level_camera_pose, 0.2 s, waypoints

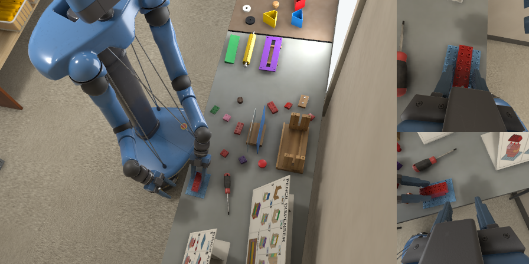R -342 1662 533, 63 74 -24, -35 0 -94, 50. L -221 1731 618, -19 73 -66, -96 0 28, 42. Base. Camera 1779, -11 89 44, 99 13 0
R414916383563574476465500406050 L445933405481573434404500528042 B500500500

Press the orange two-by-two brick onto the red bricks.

R417915388 L445928405
